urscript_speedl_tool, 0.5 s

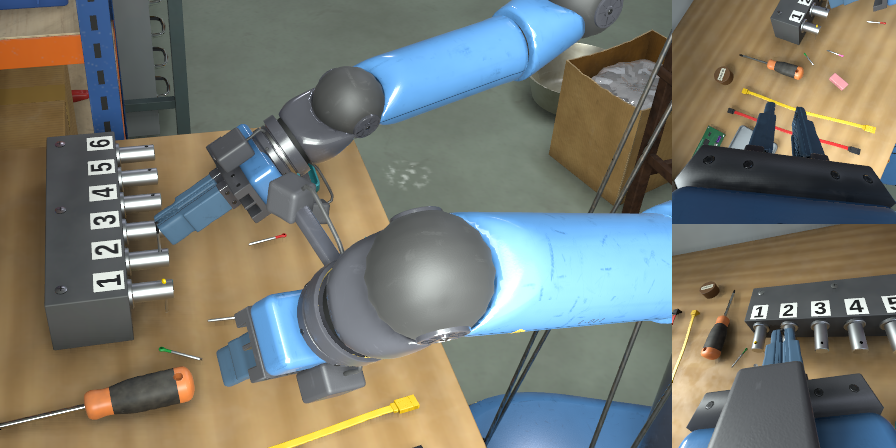R -147 628 781, -80 47 -36, -39 3 92, 4. L -43 537 506, -50 77 41, 82 26 51, 24. Camera 710, 2 62 78, 100 -4 0

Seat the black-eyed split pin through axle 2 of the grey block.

speedl(in_tool([-0.030, 0.001, 0.015, -0.01, -0.62, -0.01]), a=5) # right
rq_move(255) # right
speedl(in_tool([0.000, 0.000, 0.000, 0.00, 0.00, 0.00]), a=5) # left
rq_move(189) # left
